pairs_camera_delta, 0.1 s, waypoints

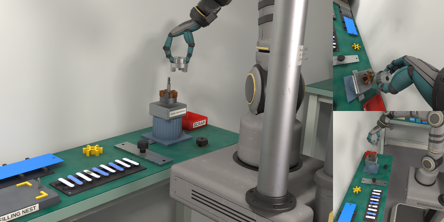R 35 -149 1330, -4 96 28, -97 -11 23, 31, tips 12 16 104, 20 58 105, 5 60 105. Base. Camera 1264, 3 -96 -28

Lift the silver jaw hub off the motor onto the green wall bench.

position x=+79 y=+62 z=+43 rotation rx=+0.3 ry=+0.1 rz=-0.6 grip=-15 thumb thumb_x=+2 thumb_y=+24 thumb_z=-7 index index_x=-2 index_y=-13 index_z=-4 middle middle_x=+0 middle_y=-11 middle_z=-4 | base forward=+0 left=+0 turn_left=+0.0
